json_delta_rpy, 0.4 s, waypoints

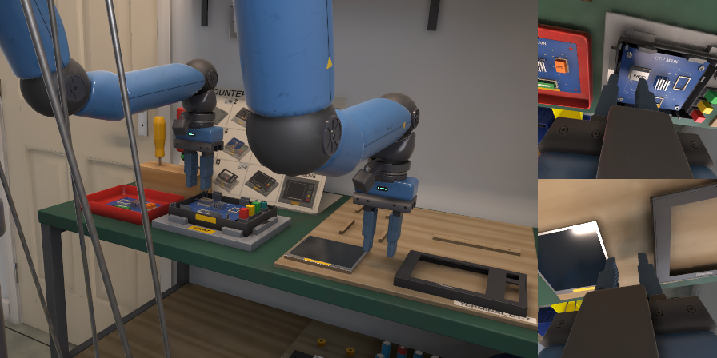R 477 -259 48, 0 0 -100, 0 -100 0, 30. L 529 156 84, 0 0 -100, 0 -100 0, 27. Base. Camera -306 -431 357, 87 43 -25, 46 -89 4

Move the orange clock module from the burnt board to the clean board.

{"right": {"position": {"x": 0.1, "y": 0.5, "z": 0.1}, "rotation": {"roll": -0.1, "pitch": 0.0, "yaw": -0.1}}, "left": {"position": {"x": -17.5, "y": 103.3, "z": -18.6}, "rotation": {"roll": 0.1, "pitch": 0.0, "yaw": 1.1}, "grip": 0.25}, "base": {"forward": -0.1, "left": 0.0, "turn_left": 0.0}}
